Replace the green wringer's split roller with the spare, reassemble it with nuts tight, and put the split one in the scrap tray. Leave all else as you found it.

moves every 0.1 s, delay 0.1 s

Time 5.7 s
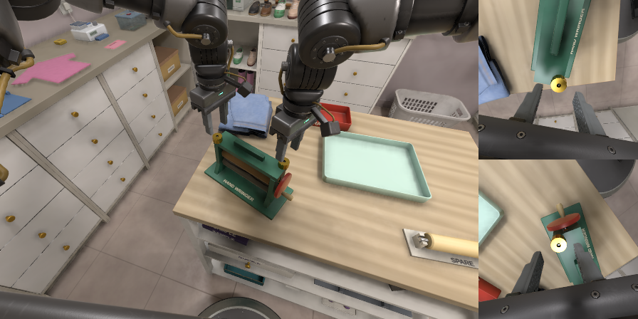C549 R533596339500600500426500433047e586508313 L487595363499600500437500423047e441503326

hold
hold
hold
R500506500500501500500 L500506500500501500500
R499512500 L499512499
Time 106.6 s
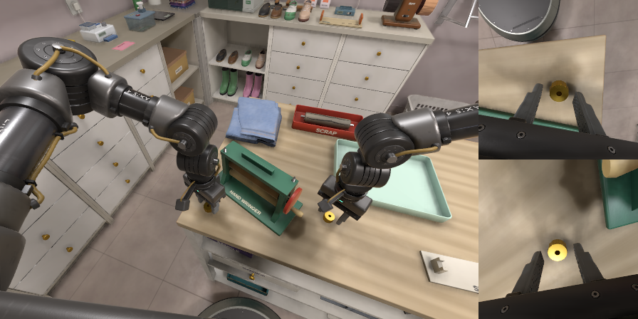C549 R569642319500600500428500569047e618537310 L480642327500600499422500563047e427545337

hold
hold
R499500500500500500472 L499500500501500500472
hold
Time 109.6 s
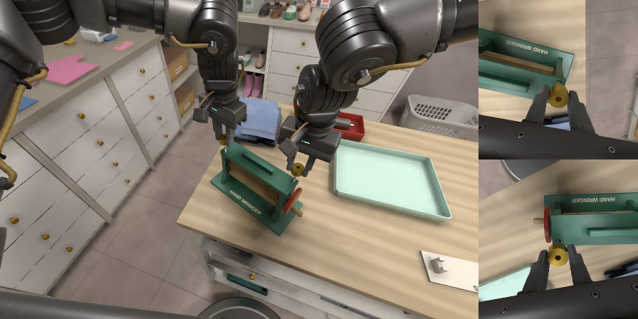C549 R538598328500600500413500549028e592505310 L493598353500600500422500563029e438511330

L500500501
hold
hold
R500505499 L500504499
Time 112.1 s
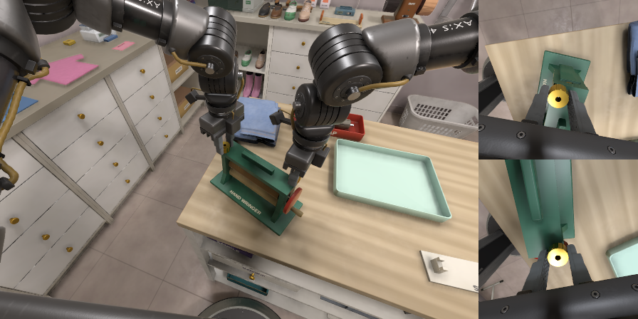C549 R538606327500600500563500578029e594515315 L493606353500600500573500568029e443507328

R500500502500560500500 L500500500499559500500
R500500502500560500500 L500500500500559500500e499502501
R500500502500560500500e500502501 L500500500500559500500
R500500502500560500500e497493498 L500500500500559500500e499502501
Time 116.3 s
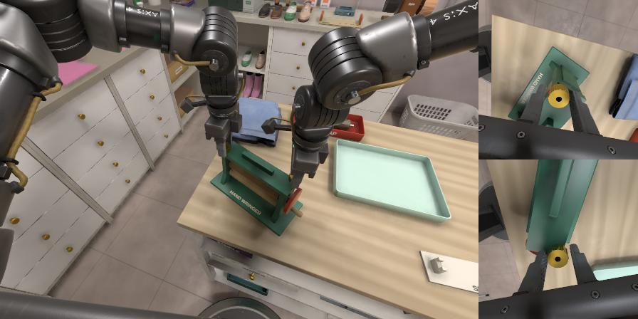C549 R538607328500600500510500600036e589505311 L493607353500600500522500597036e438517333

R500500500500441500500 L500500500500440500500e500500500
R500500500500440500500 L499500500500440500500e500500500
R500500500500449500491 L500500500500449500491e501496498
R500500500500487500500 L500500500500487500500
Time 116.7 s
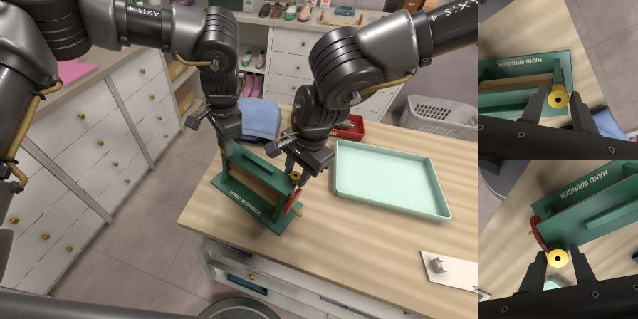C549 R538607328500600500432500574036e587502310 L493607353500600501442499581036e439517333

R500499500500529500500 L500500500500529500500e504487495
R500499500500554500495 L500499499500554500500
R500499500500559500500 L500500499500560500500
R500499500500560500500 L500499499499560500497e505488495
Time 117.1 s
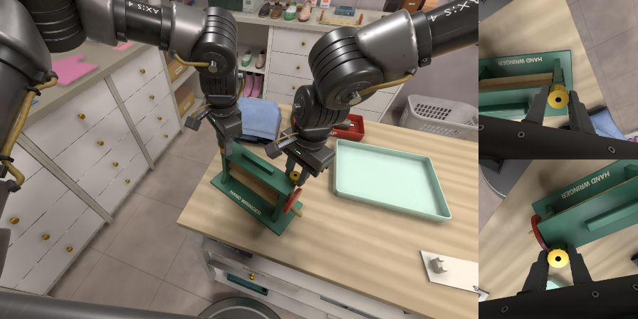C549 R538607328500600500447500585029e587503310 L493607353500600501458499591029e440513331

R500499500500560500500 L500499499500560500500
R500499500500559500500e502503501 L500499499500559500500
R500499500500559500500 L500499499500559500500
R500499500500559500500 L500500499500559500500e508488493
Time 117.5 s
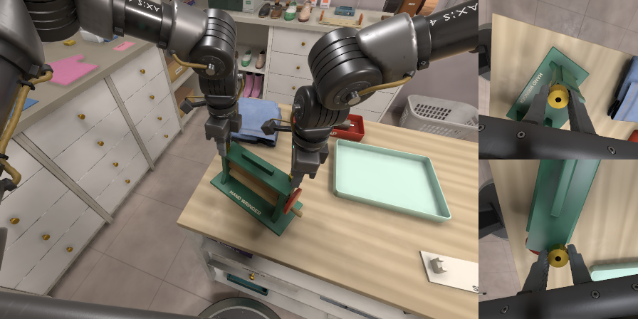C549 R538607327500600500528500596029e589506312 L493607353500600500540500592029e441509329

R500499501500559500500 L500500500500559500500e506491495
R500499501500560500500 L500500500500560500500e503496498
R500499501500560500500 L500500500500559500500e500500500
R500499501500560500500 L500500500500560500500e501500500
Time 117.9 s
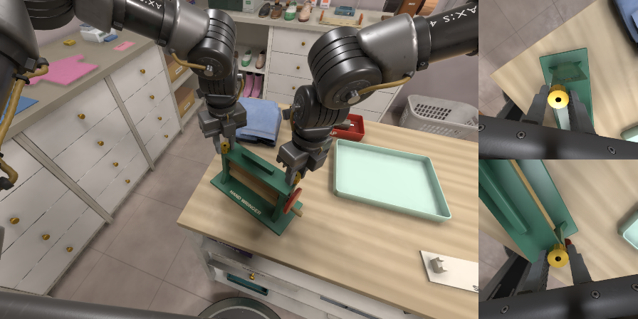C549 R538607327500600500589500545029e590508313 L493607353500600500594500533029e444506327

R500499501500560500500 L500499500500560500500e500501500
R500499501500559500500 L500499500500559500500
R501499501500560500500 L500499500500560500500e500500500
R501499501500560500500 L500499500500560500500e500500501
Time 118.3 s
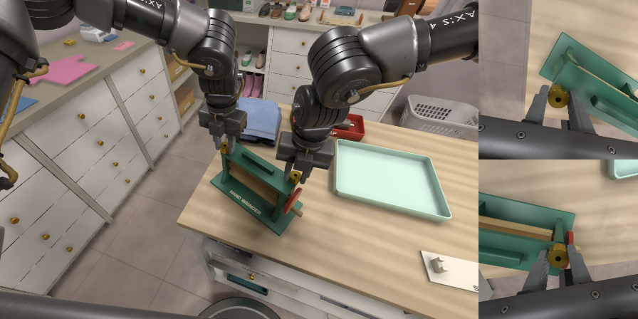C549 R538606327500600500593500464029e592510313 L493606353500600500588500452029e444505327

R501499501500557500500 L500500500500556500500e500501501
R501499501500544500500 L500499499500543500500e499502501
R501499501500529500500 L500499499500529500500
R501499501500522500500 L500499499500522500500
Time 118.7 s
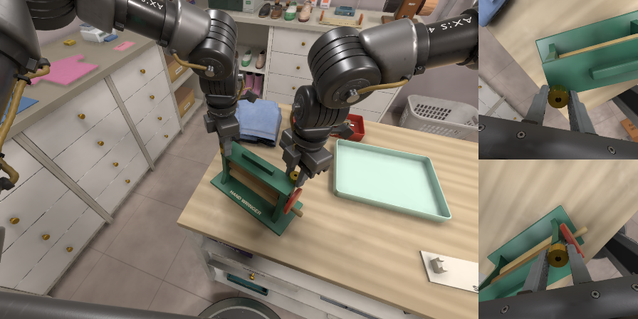C549 R537607327500600500543500410029e593513314 L493607353500600500531500405029e444506327

R501499500500520499500 L500499499500520500500
R501499500500520499500 L500499499500520500500
R501499500500522500500 L500499499500522500500e500501501
R501499500500535500500e501500500 L500499499500535500500
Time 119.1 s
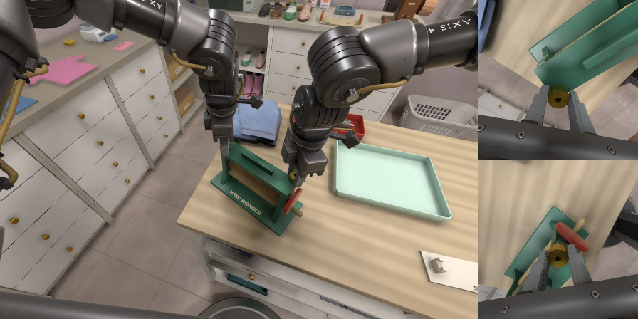C549 R537607327500600500514500401029e593514315 L493607353500600500502500400029e444505327

R501499500500549499500 L500499500500549500500e499502501
R501499500500558499500 L500499499500558500500
R501499500500555500500 L500499499500554500500
R501499500500536500500 L500499499500536500500
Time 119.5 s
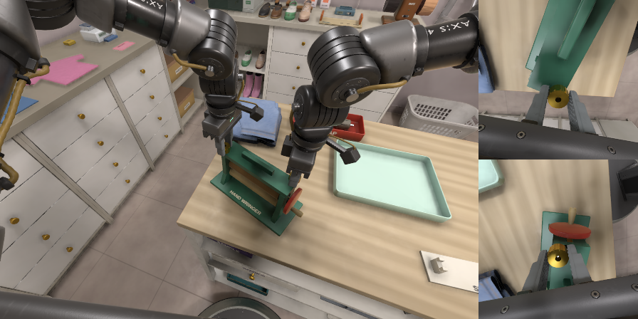C549 R538607327500600500445500416029e594516315 L493607353500600500435500424029e445504326

hold
hold
hold
R501499500500477500510e499495498 L500499499500477500506
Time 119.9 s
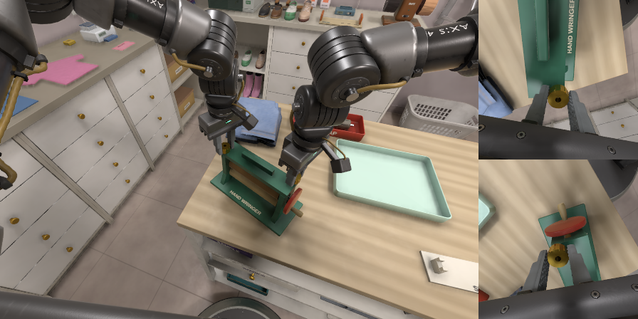C549 R537607327500600500428500430029e594517315 L493607353500600500420500440029e445504326

R501499500500454500507 L500499499500453500500
R501499500500440500500 L500500500500440500500
R500500500500439500500e497493498 L500501500500440500500
R500501500500441500500 L500500500500441500500
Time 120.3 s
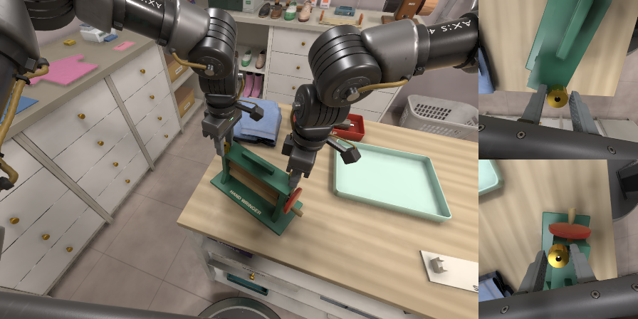C549 R538606328500600500482500402036e593514315 L493606353500600500470500405035e442508329

R500500499500441500500 L500500500500441500500
R500499499500441500500e497493498 L500500500500441500500
R500499500500440500500 L500500500500441500500
R500500500500441500500 L500499500500441500500
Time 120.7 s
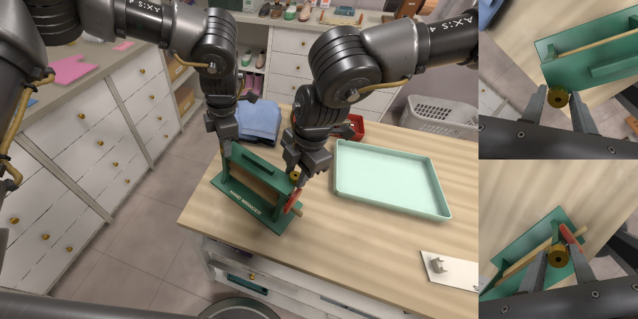C549 R538607328500600500552500415036e593513314 L493607353500600500541500409035e440512330

R500500500500440500500e496493498 L500500500500440500500
R500500500500441500500 L500500500500441500500
R500499500500441500500 L500500500500441500500e500504501
R500500499500440500500 L500500499500441500500e501500500
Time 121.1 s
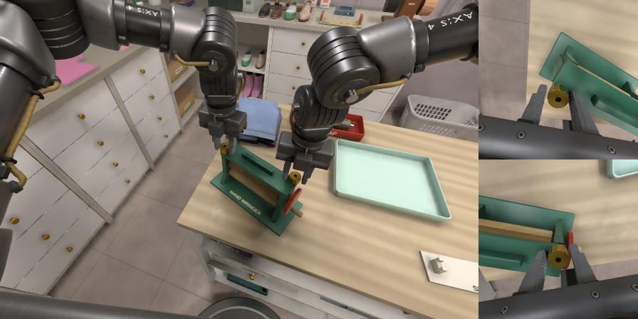C549 R538607328500600500598500481036e591510313 L493607353501600500595499469035e438517332

R500500499500441500500 L501499499500442500500e501500500
R500500500500441501500 L500499499500440500500e501499500
R500500500500441501500 L500500500500440500500
R500499500500440500500e497492497 L500500500500440500500e502498499
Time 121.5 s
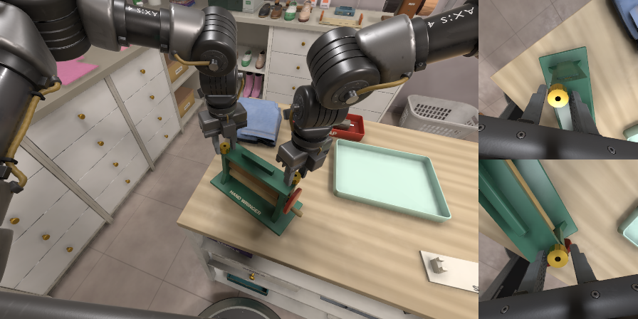C549 R538607328500600500580500560036e590508313 L493607353501600500587499549035e438517332

R500500500500440500500 L500501500500440500500
R500500500500441500500 L500499500500441500500e500500500
R500500500500441500500 L500500500500441500500e501500500
R500500500500441500500 L500500500500441500500e501500500
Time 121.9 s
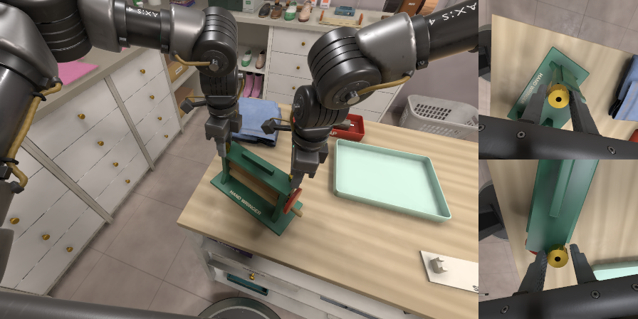C549 R538607328500600500499500600036e588505311 L493607353500600500511500599035e438517333

R500500499500441500500 L500500499500441500500e501498499
R500499499500440500500 L500500500500440500500e500500500
R500499500500448500491 L500499500500448500492
R500500500500487500500 L500500499500487500500
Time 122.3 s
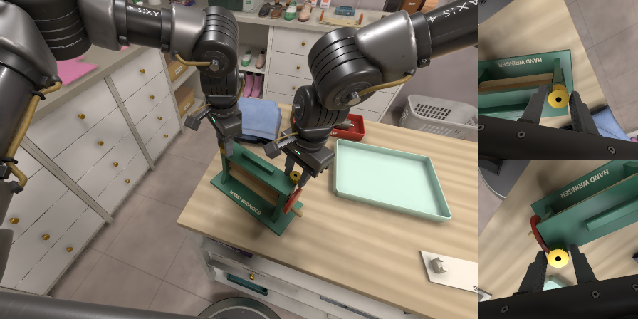C549 R538607327500600500433500574036e587502310 L493607353500600501442499582035e439517332

R500500500500529500500e502502501 L499500500500529500500e501493497
R500500500500554500500 L500500499500555500496
R500500500500560500500 L500500499499560500500
R500500500500560500500e504506502 L500500499499559500500e504489495
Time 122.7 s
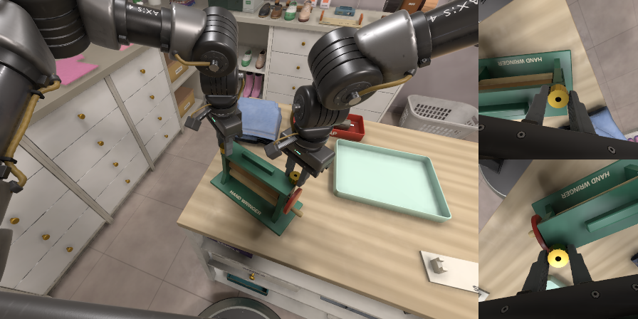C549 R538607328500600500456500590029e588504311 L493607353500600501468499595029e439515332

R500500500500560500500 L500500499500560500500
R500500500500559500500 L500500499500559500500
R500500500500559500500e504505502 L500500500500559500500e506488495
R500500500500559500500 L500500500500559500500
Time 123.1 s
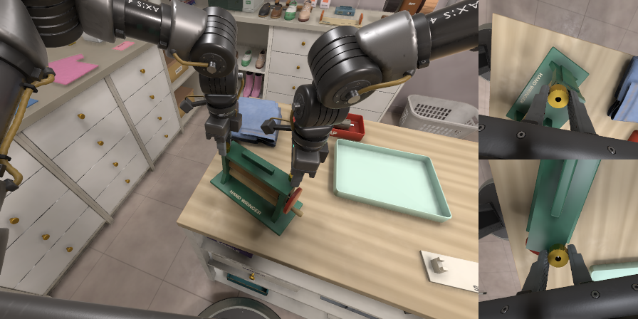C549 R538606327500600500528500596029e589506312 L493606353500600500539500592029e440511330

R500500500500559500500 L500500500500560500500
R500500500500560500500e503506502 L500500500500560500500e508488494
R500500500500560500500 L500500499500559500500e506492496
R500500500500559500500 L500500499500559500500e503497498
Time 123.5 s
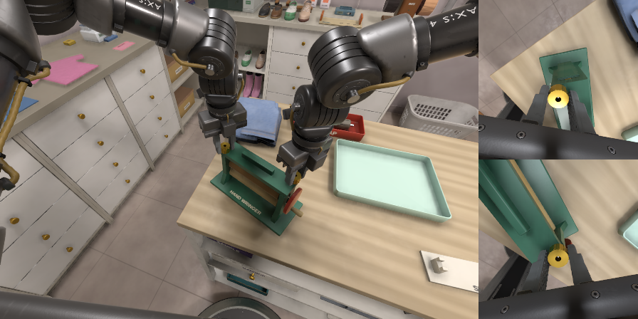C549 R538607327500600500590500544029e590508313 L493607353500600500595500532029e443507328

R500500500500559500500 L500500499500560500500e501501500
R500500500500559500500 L500500499500560500500e501500500
R500500500500560500500 L500500500500560500500e501501501
R501500500500559499500 L500500500500558500500e501500500
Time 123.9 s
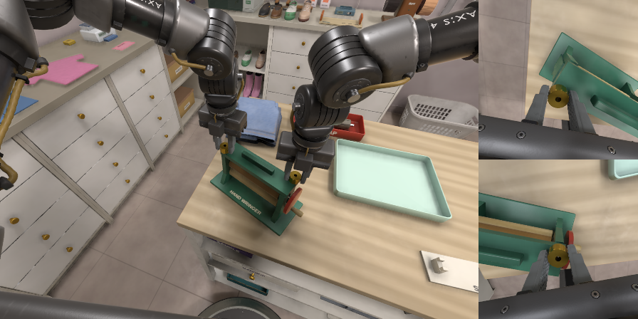C549 R538607327500600500593500463029e592510313 L493607353500600500587500451029e444506327

R501500500500560499500 L500500500500559500500e501501501
R501500500500559500500 L500500500500559500500e501500500
R501500500500559500500 L500500500500559500500e500500500
R501500500500559500500 L500500499500559500500e501500500
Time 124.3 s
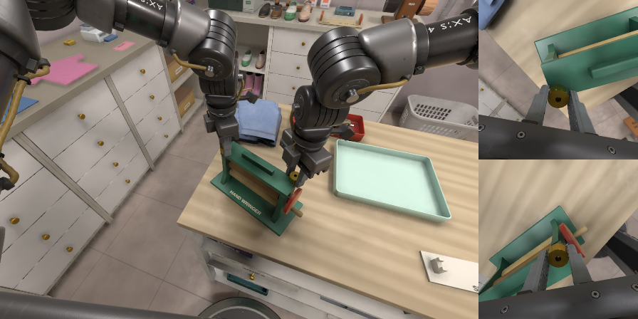C549 R538607327500600500535500406029e593513314 L493607353500600500523500403029e444506327

R501500500500559500500 L500500499500559500500e500501501
R501500500500559500500 L500500499500559500500e501500500
R501500500500556500500 L500500500500556500500
R501500500500537499500 L500500500500536500500
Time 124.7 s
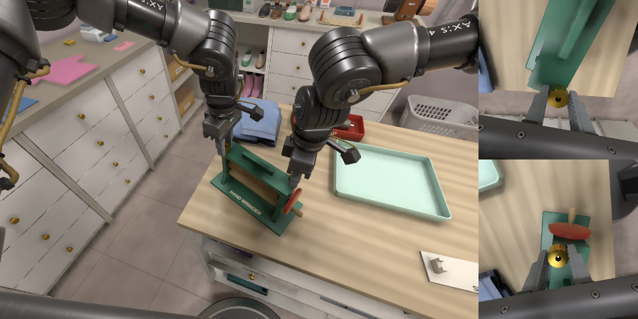C549 R538607327499600500455500411029e594516315 L493607353500600500444500417029e444506327

L500500499500514500500
L500500499500503500500
hold
hold
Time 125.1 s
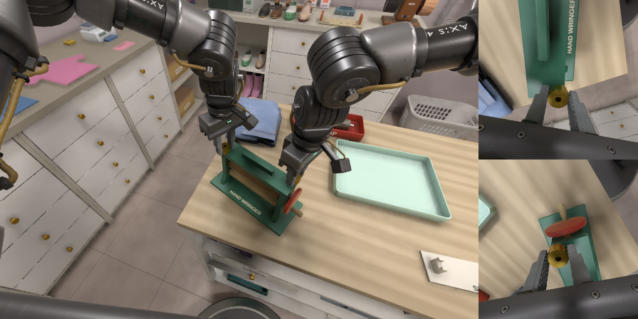C549 R538607327500600500428500430029e594517315 L493607353500600500420500440029e445505326

R501500500500477500507 L500500499500476500510
R501500500500453500500e498495498 L500500499500453500507
R500500500500440500500 L500500500500440500500
R499500500500441500500 L500500501500441500500
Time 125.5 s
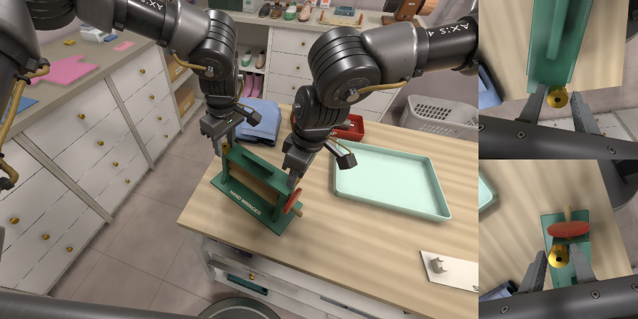C549 R538607328500600500453500412036e594516315 L493607353500600500442500418039e443506328

R499500500500440500500e496493498 L500500500500440500500
R500500500500440500500 L500500500500441500500
R500500500500440500500 L500500500500440500500
R500500499500441500500e497493498 L500500500500441500500
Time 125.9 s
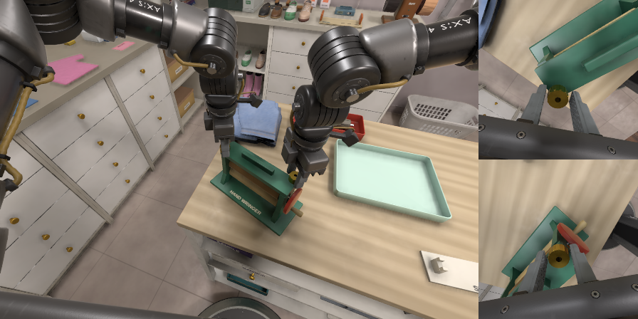C549 R538607328500600500533500406036e593513314 L493607353500600500521500402036e441511330

R500500500500440500500 L500500500500441501500
R500499500500440500500 L500500500500440501500e498508503
R500500500500441500500 L500500499500441500500
R500499499500441500500e496492498 L501499500501441500500e498503501
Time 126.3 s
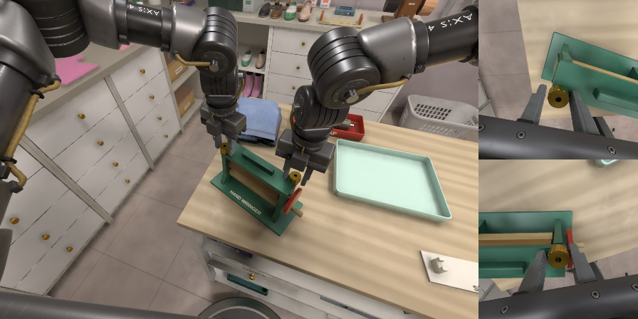C549 R538607328500600500592500462036e592511314 L493607353500600499587500450036e439516332

R500500499500441500500 L500500500500441500500e500499500
R500500500500441500500 L500500500500441500500
R500500500500441500500 L500500499500441500500e500500500
R500499500500441500500 L500500500500441500500
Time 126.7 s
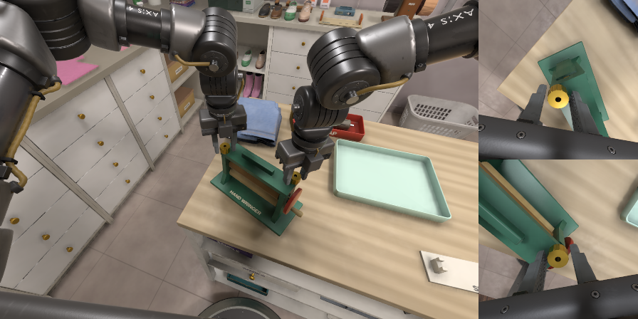C549 R538607328500600500591500542036e590508313 L493607353500600500595500530036e438518333

R500500500500441500500e497492497 L500500500500441500500e502497499
R500500500500441501500 L500500499500441500500
R500500500500441500500 L500499500500441500500e501500500
R500500500500441500500 L500500500500441500500e501500500
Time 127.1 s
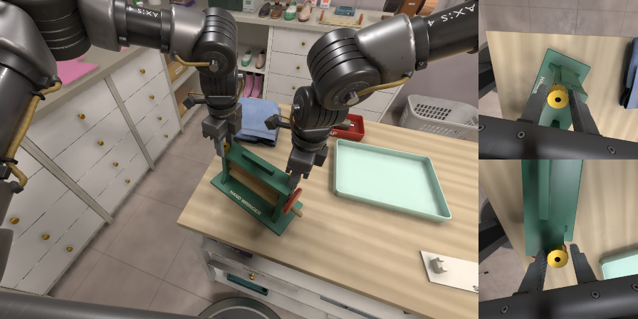C549 R538607328500600500530500596036e589506312 L493607353500600500542500591036e438517332

R500500500500440500500 L500500500500440500500e501500500
R500499500500440500500 L500500499500440500500e501498499
R500499499500441500500 L500500500500441500500e500500500
R500500499500449500490 L500499500500449500491
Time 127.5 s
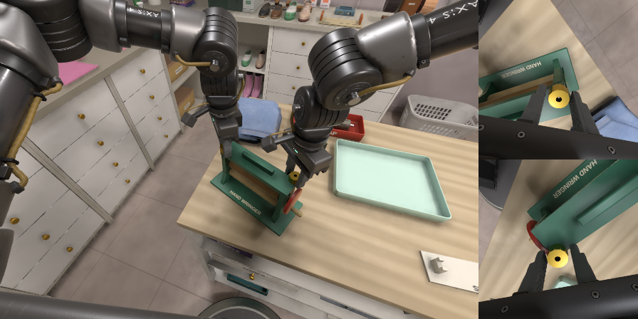C549 R538607328500600500449500586036e587503311 L493607353500600500460500592036e438518332

R500500500500487500500 L500500500500487500500
R500500501500529500500e501502501 L499501500500529500500e501494498
R500500500500554500500 L500500500500554500500
R500500500500557500500 L500500500500557500500
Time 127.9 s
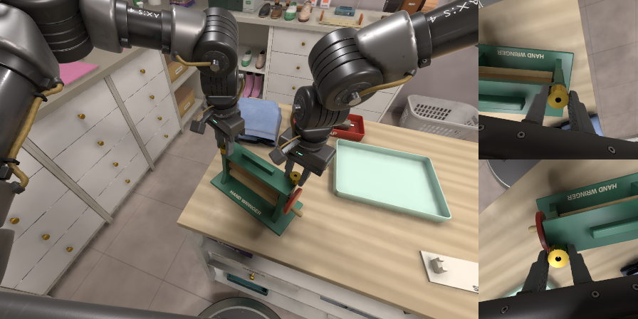C549 R538607327500600500431500572029e587503310 L493607353500600500441500581029e439518333

R500500500500545500496 L500500500500545500500
R500500500500530500500 L500500500500530500500e503493497
R500500500500522500500 L500499500500521500500
R500500500500520500500e500500500 L500499499500520500500
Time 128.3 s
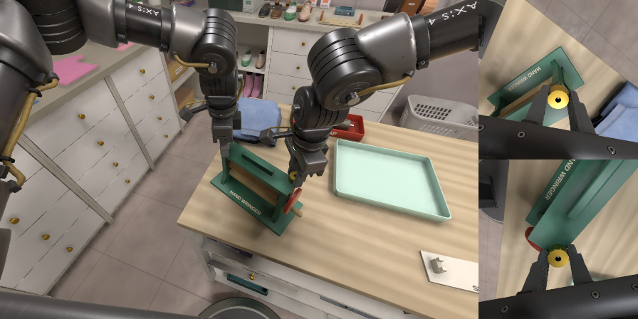C549 R538607327500600500487500599029e588505311 L493607353500600500500500600029e439514331

R500500500500520500500 L500499499500520500500
R500500500500522500500 L500499499500522500500
R500500500500535500500 L501500499500534500500
R500500500500549500500 L501500499500549500500e506489495
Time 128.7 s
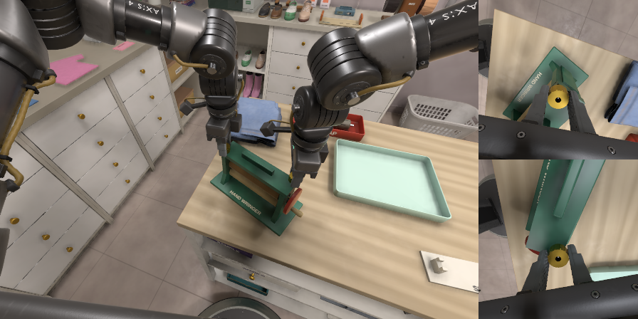C549 R538607327500600500516500599029e589505311 L493607353500600500529500596029e440512330

R500500500500557500500 L500500499500557500500
R500500500500559500500e503505502 L500500499500559500500
R500500500500559500500 L500500499500559500500
R500500500500559500500 L500500499500560500500
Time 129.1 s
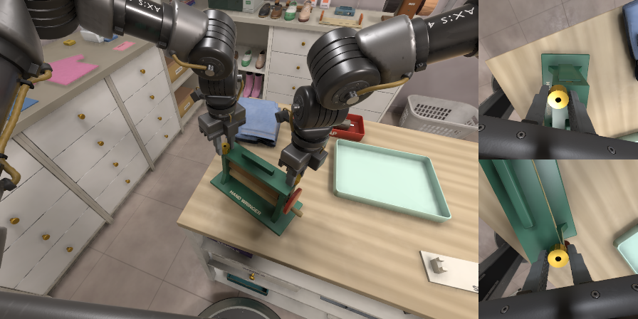C549 R538607327500600500579500562029e590508313 L493607353501600500585499552029e442508329

R500500500500560500500e503505502 L500500499500560501500e504496497
R500500500500560500500 L500500499500560501500e501500500
R500500500500559500500 L500500499500559500500
R500500500500559500500 L500500499499559500500e500500500
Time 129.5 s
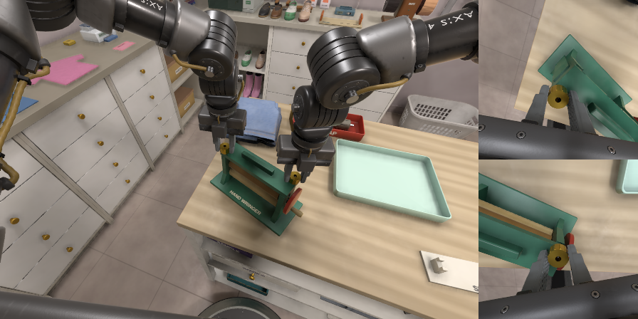C549 R538607327500600500599500483029e591510313 L493607353500600500596500471029e444506327

R500500500500560500500 L500500499500560500500e501500500
R500500500500557500500 L500500499500557500500e500501500
R501500500500544500500 L500500499500544500500e499503501
R501500500500529500500 L500500499500529500500
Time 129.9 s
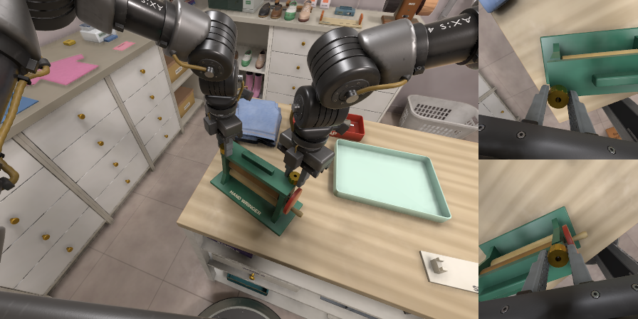C549 R538607327500600500555500416029e592513314 L493607353500600500544500410029e444506327

R501500500500521500500 L500500499500521500500
R500500500500520500500 L500500499500520500500
R500500500500520500500 L500500499500520500500
R500500500500522500500e499500501 L500500499500522500500e500501501
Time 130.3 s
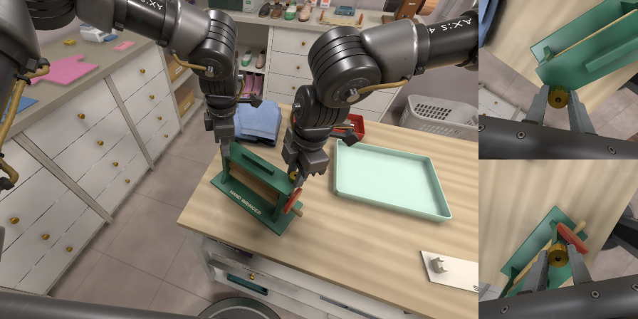C549 R538607327500600500521500402029e593514315 L493607353500600500508500400029e444506327

R500500500500535500500 L500500499500534500500e500501501
R500500500500549500500 L500500500500548500500e499502501
R500500500500556500500 L500500500500557501500e501501500
R500500500500555500500 L500500500500556500500
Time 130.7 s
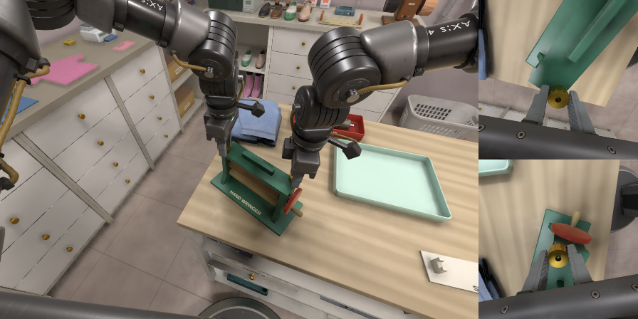C549 R538607327500600500473500404029e594515315 L493607353500600500462500407029e444506327

R500500500500537500500 L500500500500537500500
hold
hold
L500499500500500500500
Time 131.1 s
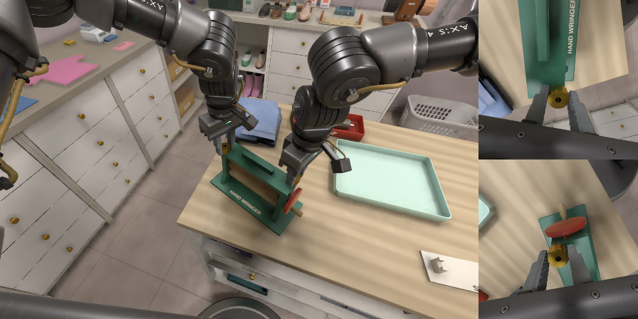C549 R538607328500600500429500430029e594517316 L493607353500600500420500440029e444505327

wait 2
R500500500500477500510 L500499500500477500507
R500500500500454500507e497495499 L500499500500454500500
R500500500500442500500 L500499500500441500500
R500500500500441500500 L500500499500441500500
